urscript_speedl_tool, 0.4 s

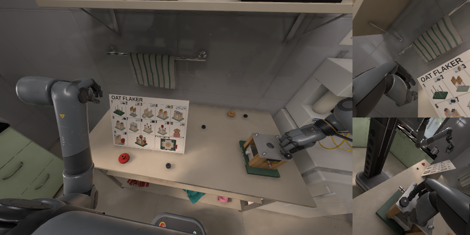R 489 491 261, -1 100 -2, -100 -1 -2, 16, tips 17 24 123, 25 68 124, 6 44 75, -13 40 66. L -345 333 430, -5 94 34, 9 34 -94, 14, tips 16 -31 123, 25 -62 124, 6 -62 124, -13 -40 66. Base. Camera 649, 0 73 68, 100 0 0

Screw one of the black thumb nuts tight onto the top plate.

speedl(in_tool([0.013, 0.017, 0.004, -0.01, 0.00, 0.38]), a=5) # right
rq_move(203) # right
set_thumb([0.000, 0.000, 0.000]) # right
set_index([0.000, 0.009, 0.002]) # right
set_middle([0.000, 0.000, 0.000]) # right
set_ring([0.000, 0.000, 0.000]) # right
speedl(in_tool([0.000, 0.000, -0.001, 0.00, 0.00, 0.00]), a=5) # left
rq_move(217) # left
set_thumb([0.000, 0.000, 0.000]) # left
set_index([0.000, 0.000, 0.000]) # left
set_middle([0.000, 0.000, 0.000]) # left
set_ring([0.000, 0.000, 0.000]) # left
set_base([0.000, 0.000, -0.002])
